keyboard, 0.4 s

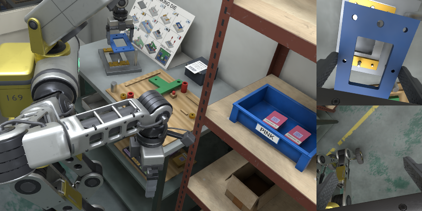R 35 669 533, 0 100 0, 16 0 -99, 110. L -106 849 1467, 1 100 0, 94 -1 34, 100. Base. Camera 985, 6 65 76, 100 -10 0

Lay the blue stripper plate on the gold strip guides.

L> a16 f37 w12 e1 x11
